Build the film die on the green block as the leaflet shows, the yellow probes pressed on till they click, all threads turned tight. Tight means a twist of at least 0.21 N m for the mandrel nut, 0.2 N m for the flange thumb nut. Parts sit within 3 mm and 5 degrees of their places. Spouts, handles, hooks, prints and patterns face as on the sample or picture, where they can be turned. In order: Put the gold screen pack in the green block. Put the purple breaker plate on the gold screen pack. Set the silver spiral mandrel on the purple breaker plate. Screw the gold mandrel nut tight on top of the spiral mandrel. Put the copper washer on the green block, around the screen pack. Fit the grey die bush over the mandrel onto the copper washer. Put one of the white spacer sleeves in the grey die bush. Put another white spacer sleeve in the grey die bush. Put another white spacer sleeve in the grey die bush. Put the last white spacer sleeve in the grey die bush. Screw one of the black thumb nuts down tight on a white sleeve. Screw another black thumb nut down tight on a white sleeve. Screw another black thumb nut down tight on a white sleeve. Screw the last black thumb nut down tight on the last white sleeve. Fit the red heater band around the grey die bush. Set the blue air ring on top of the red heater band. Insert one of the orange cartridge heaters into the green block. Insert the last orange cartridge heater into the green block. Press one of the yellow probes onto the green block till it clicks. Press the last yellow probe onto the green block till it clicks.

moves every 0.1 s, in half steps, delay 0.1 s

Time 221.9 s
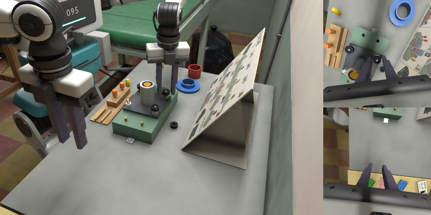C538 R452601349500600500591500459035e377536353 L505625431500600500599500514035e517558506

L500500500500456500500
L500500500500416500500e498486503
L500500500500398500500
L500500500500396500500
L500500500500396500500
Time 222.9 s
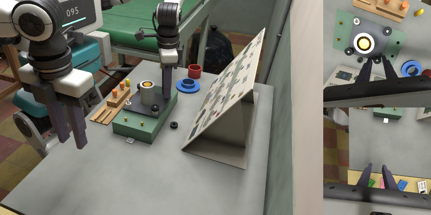C538 R452601349500600500591500460035e377536353 L505625431500600500474500597035e516553505

L502500501500394500500
L500498500498396499500e496484500
L500500500500396500500
L500500500500394500500
L500500500500394500500
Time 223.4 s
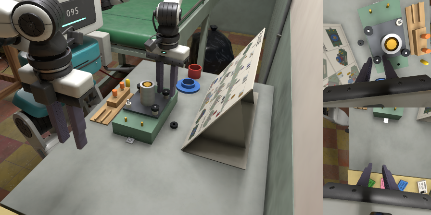C538 R452601349500600500591500459035e377537353 L505625431500600500405500531035e515549505

L500500500500396500500e496482500
L500500500500396500500
L498500499500394500500
L500500500500394500500
L500500500500402500500
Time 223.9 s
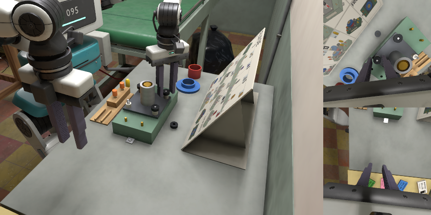C538 R452601349500600500591500460035e377536353 L505625431500600501422500438035e514546505

L500500500500440500500
L500500500500478500500
hold
hold
L500500500500502500465
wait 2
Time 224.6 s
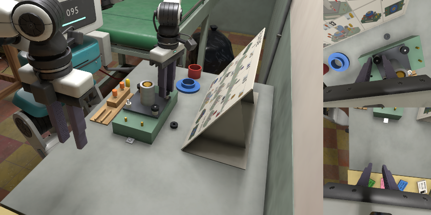C538 R452601349500600500591500459035e377536353 L505625431500600500441500419035e513545505

hold
hold
hold
L500500500500508500500
L500500500500544500500
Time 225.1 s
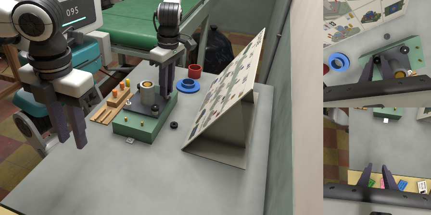C538 R452601349500600500591500459035e377536353 L505625431500600501440500420024e513545505

L500500500500582500500e502506504
L500500500500600500500
L500500500500606500500
L500500500500606500500
L502500501500606500500
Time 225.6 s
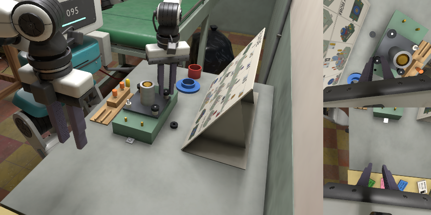C538 R452601349500600500591500459035e377536353 L505625431500600501400500497024e514548505

L502500501500606500500
L502500501500604500500e502506504
L502500501500604500500
L502500501500606500500
L502500501500606500500
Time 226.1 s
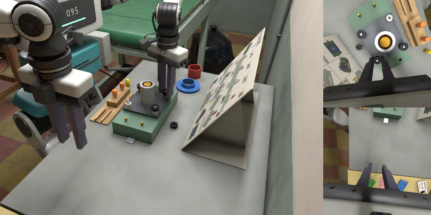C538 R452601349500600500591500459035e377536353 L505625431501600500443500582024e515551505

L502500501500602500500
L503500499500586500500
L503500499500568500500
L503500499500560500500
L503500499500556500500e501500503
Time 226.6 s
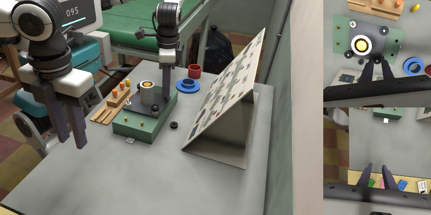C538 R452601349500600500591500460035e377536353 L505625431500600500514500599024e516555506

L503500499500536500500
hold
hold
L503500499500520500500
L503500499500536500500
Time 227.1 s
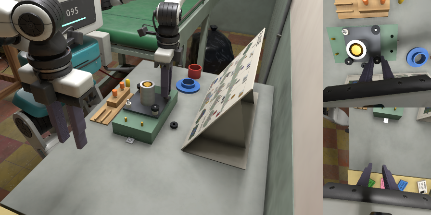C538 R452601349500600500591500460035e377536353 L505625431500600500537500593024e516555506

L503500499500528500500
hold
hold
L503500499498502499516
hold
hold
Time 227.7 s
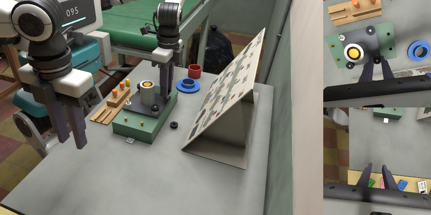C538 R452601349500600500591500459035e377536353 L505625431500600500544500590024e516555506

hold
L500500500500502500500
hold
L498496499
L499476497
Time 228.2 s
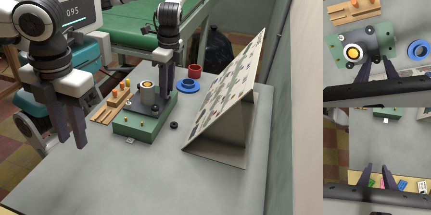C538 R452601349500600500591500459035e377536353 L505625431500600500545500589040e516555506

L501454494500496500500
L504448482500488500500
L511458464500478500500
L515480450500470500500
L517506442500464500500
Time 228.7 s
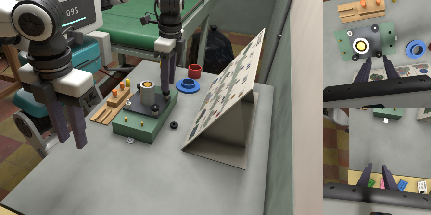C538 R452601349500600500591500459035e377536353 L507615426500600500534500594040e513550499

L518532441500462500500
L517552442500464500500
L514576455498472499500
L510592469498482499500
L505582484498490499500
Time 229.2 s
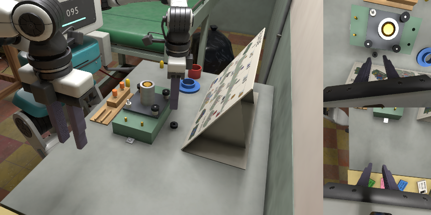C538 R452601349500600500591500460035e377536353 L511628412500600500504500600040e509559486

L501556494
L501528498
hold
L500500500
hold
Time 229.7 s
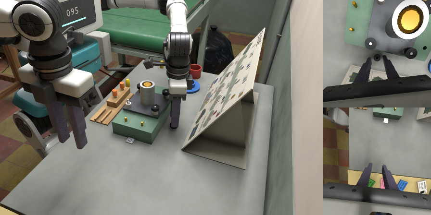C538 R452601349500600500591500459035e377536353 L512638410500600500501500600040e509563485

L500502500
L500514500
L500528500
L500528500e499508494
L500522500
L500512500
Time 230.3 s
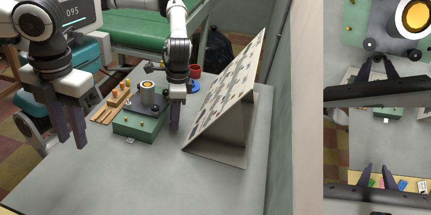C538 R452601349500600500591500460035e377536353 L512644410500600500501500600040e509565485

hold
hold
hold
L500500500500500500460
hold
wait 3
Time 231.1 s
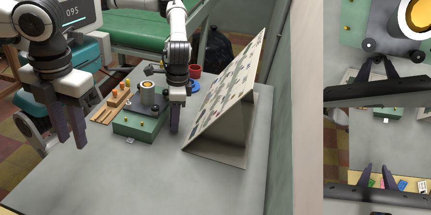C538 R452601349500600500591500459035e377536353 L512644410500600500501500600026e509565485

hold
L500486500
L500462500500498500500
L497434501500496500500
L492412502500494500500
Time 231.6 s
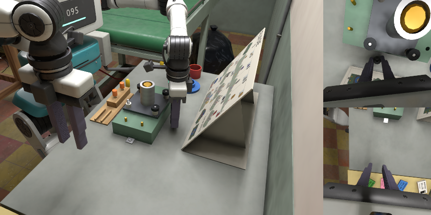C538 R452601349500600500591500459035e377536353 L511637410500600499500501600025e509561486

L486400503502486501500
L480396506502478501500
L472408506500470500500
L470428507500466500500
L467450508502464501500
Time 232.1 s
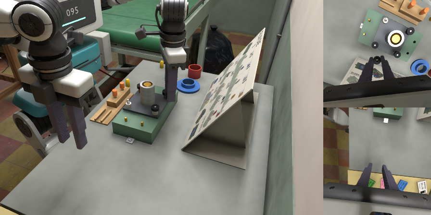C538 R452601349500600500591500459035e377536353 L505610412500600500474500597025e507549487

L467466508502464501500
L465476507500464500500
L465484507500462500500e494478506
L465492507500462500500e494480506
L467496508500464500500e495484504
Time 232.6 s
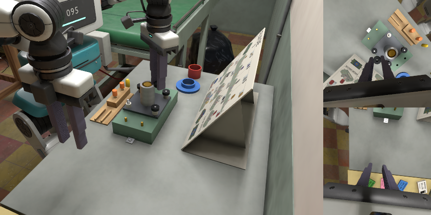C538 R452601349500600500591500460035e377536353 L496606414501600500445500584025e506542488

L467500508499464502500
L467502508499462502500
L467504508502462501500
L465504507502464501500
L465504507500464500500
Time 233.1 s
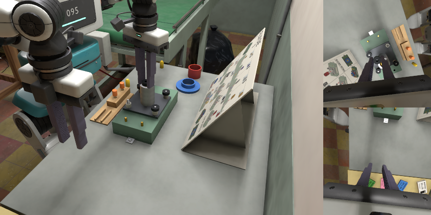C538 R452601349500600500591500459035e377536353 L487606416500600500420500560025e505540489

L467506508500462500500
L466510509500462500500
L464514508500464500500
L467524508499464502500
L470536507499464502500
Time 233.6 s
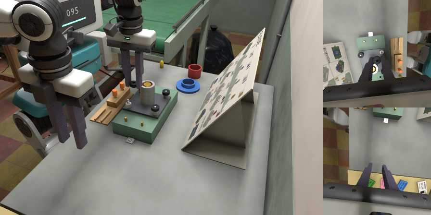C538 R452601349500600500591500460035e377536353 L478610418500600500404500529025e504538488

L475546506500472500500
L485550502500484500500e497508489
L493540500500492500500
L497518501
hold
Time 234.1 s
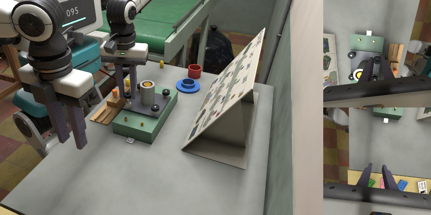C538 R452601349500600500591500460035e377536353 L474620419500600500401500514025e503539486

hold
hold
L501502498
L501504498
L500508500
L500510500
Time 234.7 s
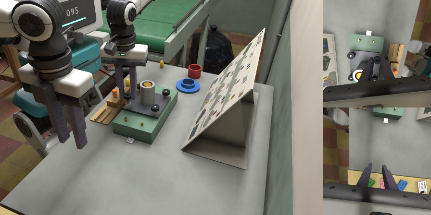C538 R452601349500600500591500459035e377536353 L474621418500600500401500514025e503540486

L500510500
L500512500
L500514500
L500512500
L500508500
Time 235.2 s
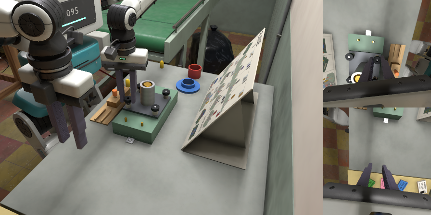C538 R452601349500600500591500459035e377536353 L474624418500600500401500514025e504541486

hold
hold
L500502500499544502500
L500502500499588502500
L500502500500606500500
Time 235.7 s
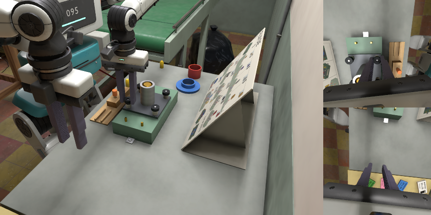C538 R452601349500600500591500459035e377536353 L474625418500600499410500545024e505544486

L500502500500608500500
L500502500500608500500
L500502500500606500500e504514498
L500502500500606500500
L500502500500608500500
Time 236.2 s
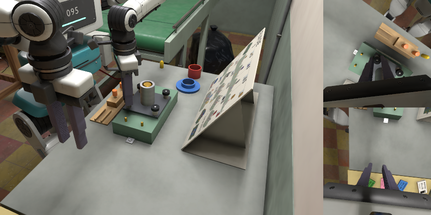C538 R452601349500600500591500460035e377536353 L474625418500600500489500599024e507549486

L500502500500608500500
L502502501500608500500
L502502501500608500500
L502502501500608500500e501508498
L500502500500606500500
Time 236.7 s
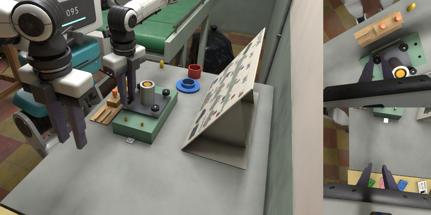C538 R452601349500600500591500459035e377536353 L474625418500600500579500561024e508553485

L500502500500606500500
L502502501500608500500
L502502501500600500500
L500502500500562500500
L500502500500524500500
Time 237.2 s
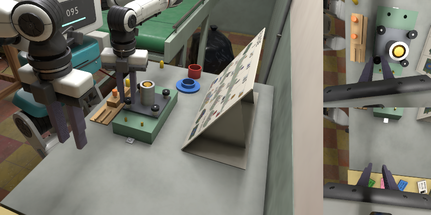C538 R452601349500600500591500459035e377536353 L474625418500600501598500480024e508556485

hold
hold
L500502500500498500511
hold
hold
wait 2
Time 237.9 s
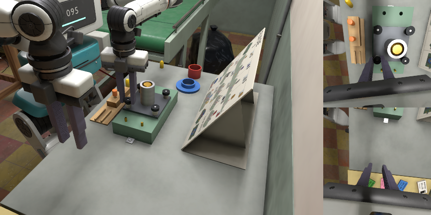C538 R452601349500600500591500459035e377536353 L474625418500600501598500478035e508557485

L500500500
L500500500500492500500
L500500500500456500500
L500500500500418500500
L500500500500400500500e498482503
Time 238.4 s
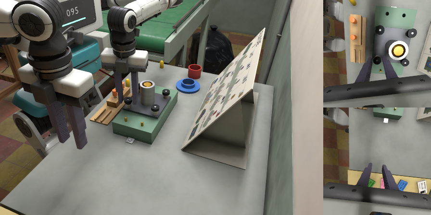C538 R452601349500600500591500459035e377536353 L474625418500600501600500500035e508556485

L501498498500396500500
L500498500500396500500
L500500500500396500500
L500500500500396500500
L500500500500396500500
